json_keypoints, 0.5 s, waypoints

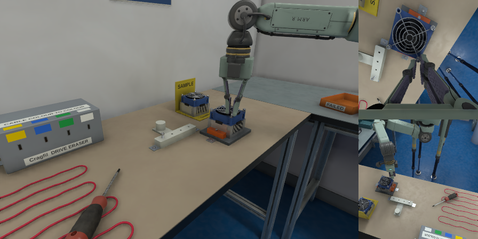R 666 -97 912, 0 0 -100, -88 -47 0, 9. Base. Camera 314 400 1128, 71 -59 -40, -64 -77 1
{"arm": {"points": [666.3, -96.7, 1032.5, 678.5, -90.2, 912.4, 653.3, -103.6, 912.5]}, "base": [0.0, 0.0, 0.000]}

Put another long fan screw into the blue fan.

{"arm": {"points": [665.5, -97.0, 1021.2, 678.3, -92.1, 901.3, 654.0, -101.1, 901.1]}, "base": [-0.1, 0.0, 0.000]}
